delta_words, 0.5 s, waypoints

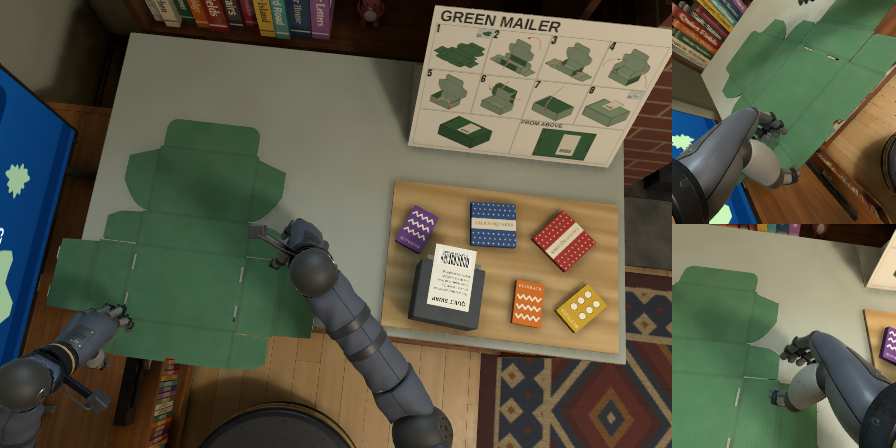R -107 988 189, -50 85 -14, 36 35 87, 49, tips 16 20 124, 21 82 125, 5 85 125, -12 87 122, -27 88 109. L -406 991 15, -7 98 -16, -38 -18 -91, 55, tips 16 -16 124, 21 -84 126, 4 -87 125, -12 -87 122, -27 -88 109. Base. Camera 1214, 0 97 24, 100 0 0

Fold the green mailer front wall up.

R right 1 up 5 away 35 tipnear 5 cw 13 tipleft 16 open 13t500489500i500503500m500501500r500500500l500500500 L right 27 down 37 near 43 tipnear 1 cw 4 open 8t500508500i500498500m500501500r500500500l500500500 B500500500
